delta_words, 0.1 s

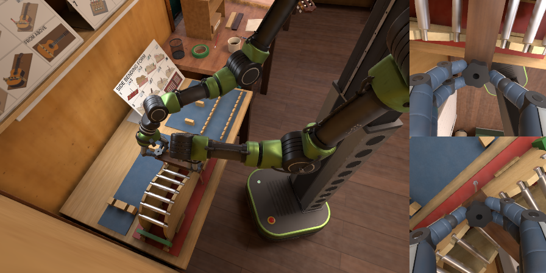R -282 829 499, 4 100 2, 82 -5 56, 26, tips 0 -22 144, 12 18 146, -12 23 147. L -112 829 433, -2 100 -5, 33 5 94, 26, tips 0 22 144, 12 -23 146, -12 -19 146. Base. Camera 1846, -8 83 56, 99 10 0

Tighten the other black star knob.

R right 2 up 2 near 3 cw 1 close 15t500522491i500485494m500477491 L left 1 up 1 away 2 tipaway 0 close 15t500477490i500523491m500520492 B500500500
